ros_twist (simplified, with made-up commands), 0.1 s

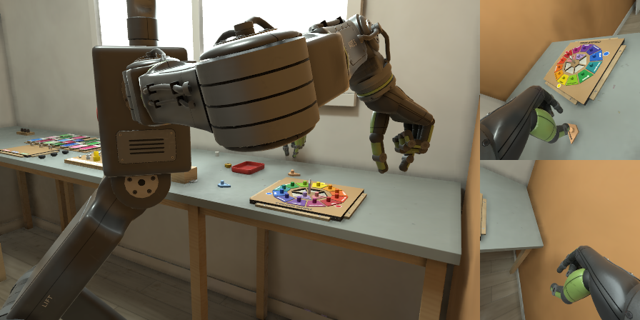R 427 -309 222, 1 0 -100, 100 0 1, 13, tips 15 27 124, 15 67 125, 7 44 74, -10 40 66, -22 39 60. L 517 379 89, 0 0 -100, -34 94 0, 13, tips 15 -27 125, 15 -66 125, 6 -44 74, -10 -40 66, -22 -39 59. Base. Camera 28 -822 372, 23 94 -23, 97 -24 0

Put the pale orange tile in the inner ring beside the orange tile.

right_twist: {linear: {x: 0.000, y: 0.000, z: 0.000}, angular: {x: 0.00, y: 0.00, z: 0.00}}
right_gripper: {position: 0.013}
right_thumb: {thumb_x: 0.000, thumb_y: 0.000, thumb_z: 0.000}
right_index: {index_x: 0.000, index_y: 0.000, index_z: 0.000}
right_middle: {middle_x: 0.000, middle_y: 0.000, middle_z: 0.000}
right_ring: {ring_x: 0.000, ring_y: 0.000, ring_z: 0.000}
right_little: {little_x: 0.000, little_y: 0.000, little_z: 0.000}
left_twist: {linear: {x: 0.029, y: 0.036, z: -0.060}, angular: {x: 0.00, y: 0.00, z: 0.00}}
left_gripper: {position: 0.013}
left_thumb: {thumb_x: 0.000, thumb_y: 0.000, thumb_z: 0.000}
left_index: {index_x: 0.000, index_y: 0.000, index_z: 0.000}
left_middle: {middle_x: 0.000, middle_y: 0.000, middle_z: 0.000}
left_ring: {ring_x: 0.000, ring_y: 0.000, ring_z: 0.000}
left_little: {little_x: 0.000, little_y: 0.000, little_z: 0.000}
cmd_vel: {linear: {x: 0.000, y: 0.000}, angular: {z: 0.00}}
